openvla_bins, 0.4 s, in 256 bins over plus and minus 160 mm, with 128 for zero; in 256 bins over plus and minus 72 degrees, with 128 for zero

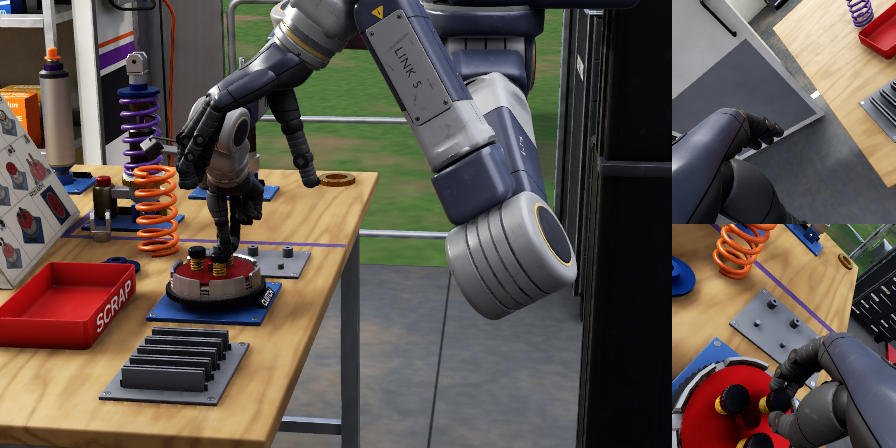R -165 31 1692, 1 96 29, 7 -29 96, 15, tips 11 31 124, 25 61 125, 6 62 125, -10 40 58, -21 40 53. L -84 -49 1120, 1 96 29, 99 3 -14, 96, tips 15 12 123, 21 -106 124, 4 -106 125, -13 -107 122, -28 -104 102. Base. Camera 603, -1 -96 -29

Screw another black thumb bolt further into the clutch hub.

128 129 128 128 147 134 6 121 103 138 130 139 132 129 141 133 128 128 129 128 128 128 128 128 128 128 128 128 255 128 128 128 128 128 128 128 128 128 128 128 128 128 128 128 128 128 128
